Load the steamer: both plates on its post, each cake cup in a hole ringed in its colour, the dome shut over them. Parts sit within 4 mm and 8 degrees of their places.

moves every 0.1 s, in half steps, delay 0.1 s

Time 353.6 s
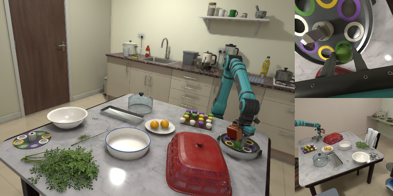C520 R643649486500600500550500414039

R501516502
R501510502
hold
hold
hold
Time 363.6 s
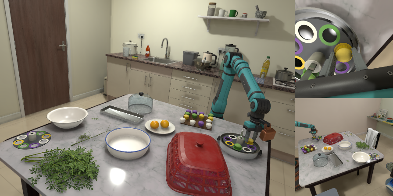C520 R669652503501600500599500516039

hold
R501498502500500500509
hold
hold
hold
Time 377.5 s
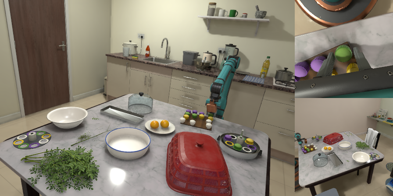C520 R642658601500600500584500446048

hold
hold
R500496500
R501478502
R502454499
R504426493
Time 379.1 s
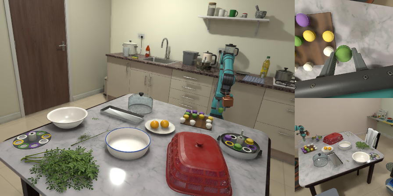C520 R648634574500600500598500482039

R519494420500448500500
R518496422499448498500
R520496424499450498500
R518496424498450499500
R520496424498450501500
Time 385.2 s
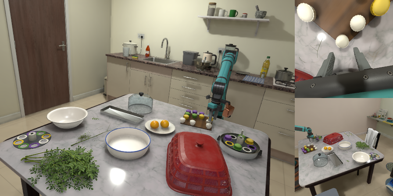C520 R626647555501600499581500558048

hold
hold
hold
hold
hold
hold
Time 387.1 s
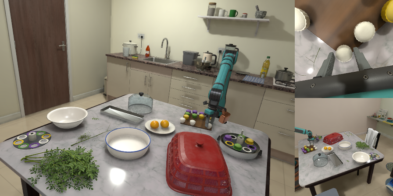C520 R624658557500600500581500558048

R501500502500500500490
hold
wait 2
R501496502
R502476499
R502452493
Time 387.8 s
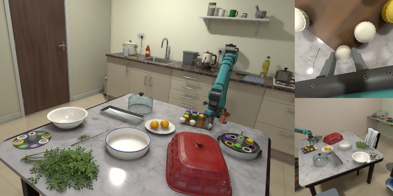C520 R624658557500600500581500558039

R506424469
R507406442
R511406412
R515412390
R517424377500502500500
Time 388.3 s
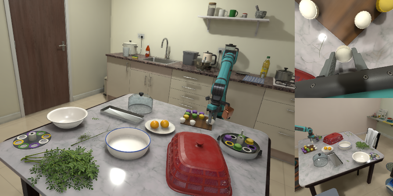C520 R625645550500600500581500558039

R520432370
R523438367
R527444366499502498500
R531448365
R533452366
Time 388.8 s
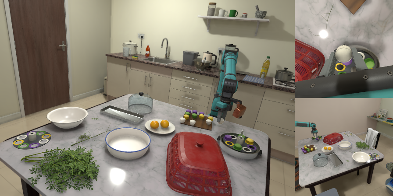C520 R629631523500600500582500557039

R538456369498502501500
R546462369498502501500
R558474374
R570488381
R581512405500502500500
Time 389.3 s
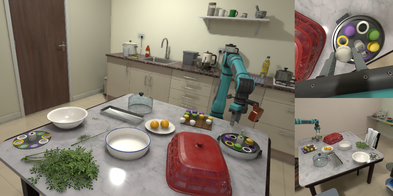C520 R638623496500600500583500556039

R586536435
R576566466
R561588489
R540592501498500499500
R522580504
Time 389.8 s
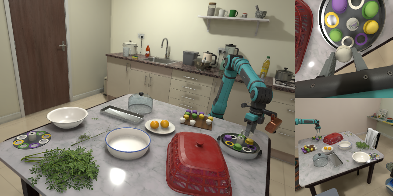C520 R653632483500600501583500555039

R510550506
hold
hold
R501498502
hold
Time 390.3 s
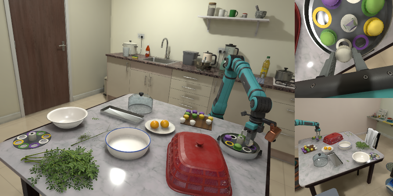C520 R656643483500600500583500555039

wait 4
R499496504
hold
hold
R501496502
hold
hold
R501512502
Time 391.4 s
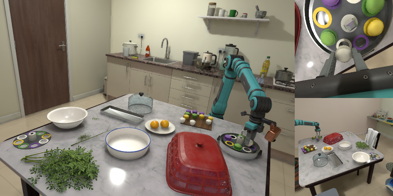C520 R656642483500600500583500555039

R502528501
R502540501
R502542501
R501536502
R501528502
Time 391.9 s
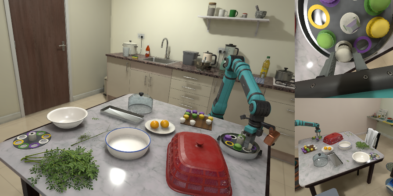C520 R656649483500600500583500555039

R501516502
R501508502
hold
R501500502
hold
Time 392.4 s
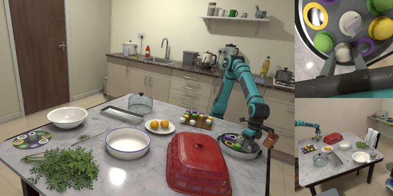C520 R656652483500600500583500555039

R501498502500500500509
hold
hold
hold
R499494504
R499476504
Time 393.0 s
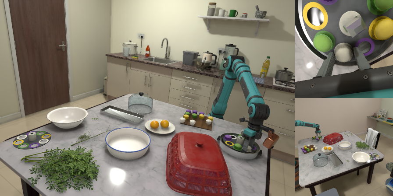C520 R656652483500600500583500555048

R499450504
R500414506
R497386513
R494368529500502500500
R486366547500506500500
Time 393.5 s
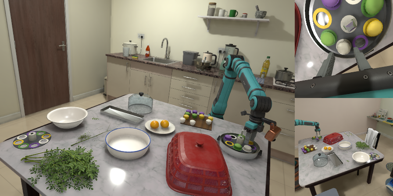C520 R656639484500600500583500555048

R479382574500516500500
R474402599500526500500
R468432617500536500500
R465460626500542500500
R465488626500546500500
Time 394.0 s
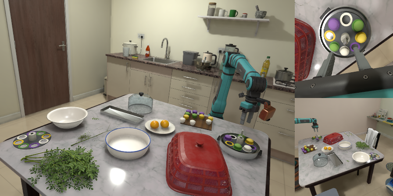C520 R651619500500600500591500542048

R466506622500548500500
R468520617500550500500
R467526613502550501500
R469532611502550501500
R468536609501548502500
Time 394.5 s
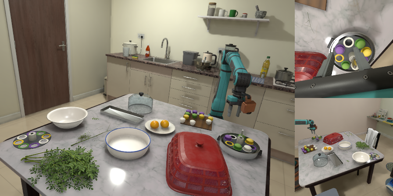C520 R643621524500600500600500509048

R469540611500548500500
R469544612500548500500
R466548617500550500500
R467554621500548500500
R466558624501546502500
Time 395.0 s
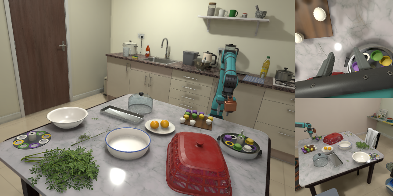C520 R637630546501600500597499475048

R466564624501540502500
R468572615501532502500
R470578602500524500500
R479574574
R488562545
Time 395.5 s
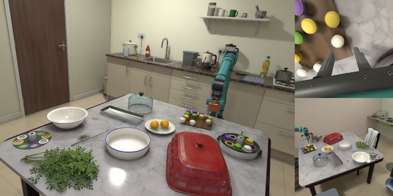C520 R630645569501600499587499452048

R496540522501502502500
hold
hold
hold
hold
hold
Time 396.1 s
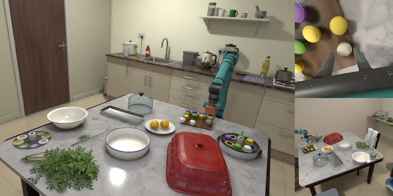C520 R629652573500600500587500450048

hold
R502500499
hold
R502500499
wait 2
R502510499
R502520499
R502530499
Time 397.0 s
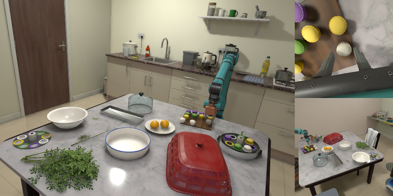C520 R629652573500600500587500450048

R502530501
R501524502500500500500
R501516502
R501510502
hold
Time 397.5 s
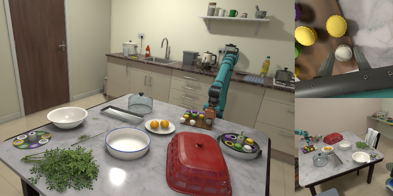C520 R629658573500600500587500450048

hold
hold
R500498500500500500489
hold
hold
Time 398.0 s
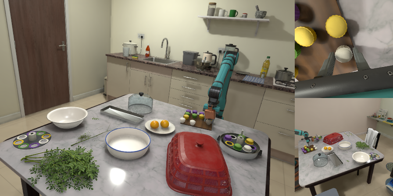C520 R629658573500600500587500450039

R502498501
R502488501
R502466499
R508444483500504500500
R516426460500510500500
R526422430500520500500
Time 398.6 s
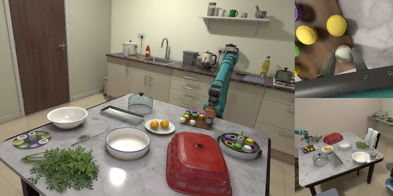C520 R629655572500600500586500450039

R533428410500530500500
R538442400500540500500
R538456398500546500500
R538464404500548500500
R534472407499548498500
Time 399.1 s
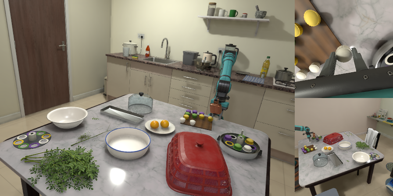C520 R635642555500600500574500433039

R533476410498548499500
R533478410498548499500
R534482407498548501500
R537486402500548500500
R538496400500546500500
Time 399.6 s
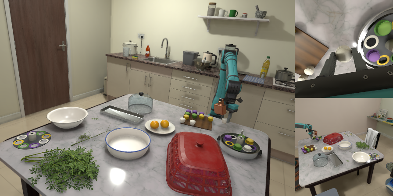C520 R641637538500600500550500414039

R538510400499540498500
R533524416499528498500
R521536442
R512536470
R505524488498502501500
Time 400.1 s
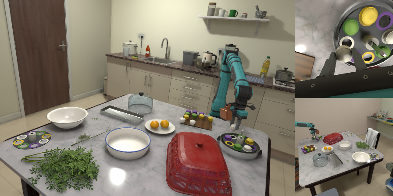C520 R649640518500600501524501403039

hold
hold
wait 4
R499496504
hold
hold
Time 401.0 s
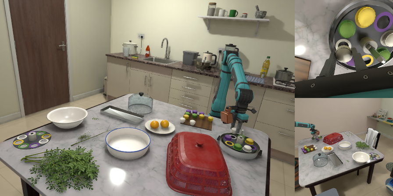C520 R649643516500600500523500403039

hold
hold
R501512502
R501528502
R501542502
R499544502
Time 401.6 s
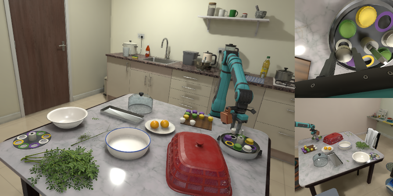C520 R649645516500600500523500403039

R499536502
R499526504
R501516504
hold
R501502502
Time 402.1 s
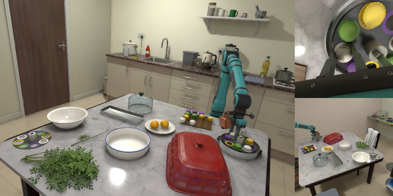C520 R649652516500600500523500403039

R501500502
hold
R501498502500500500509
hold
hold
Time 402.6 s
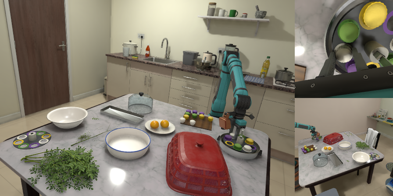C520 R649653516500600500523500403040

hold
R501494502
R501478502
R499456504
R497438513
R493428527
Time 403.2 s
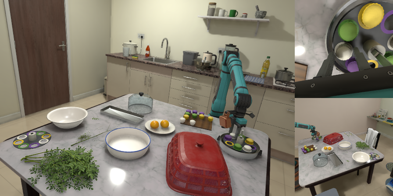C520 R649650516500600500523500403048

R486434560500498500500
R476444594500496500500
R470458623500494500500
R468470638500492500500
R465480641500490500500
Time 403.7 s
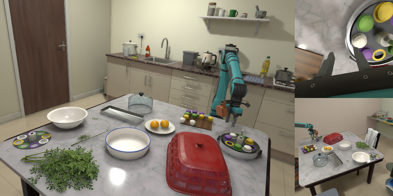C520 R646638529500600500525500403048

R465488643500488500500
R464494645501488502500
R464498645501488502500
R464502645501488502500
R464504645502486501500
